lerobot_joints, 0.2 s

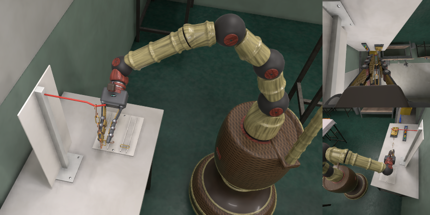R joints 13 23 19 81 73 69 60, 750 95 209, 34 84 -42, -93 36 -2, 14. Torso joints 25. Base. Camera 737 744 1138, -18 -62 -76, -98 20 6
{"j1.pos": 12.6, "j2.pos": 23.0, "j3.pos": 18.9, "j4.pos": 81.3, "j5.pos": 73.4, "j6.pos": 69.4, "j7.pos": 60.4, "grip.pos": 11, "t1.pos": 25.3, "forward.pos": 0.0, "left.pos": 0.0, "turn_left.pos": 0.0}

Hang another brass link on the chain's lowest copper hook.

{"j1.pos": 12.5, "j2.pos": 22.8, "j3.pos": 19.0, "j4.pos": 81.7, "j5.pos": 74.4, "j6.pos": 69.0, "j7.pos": 61.1, "grip.pos": 7, "t1.pos": 25.3, "forward.pos": 0.0, "left.pos": 0.0, "turn_left.pos": 0.0}
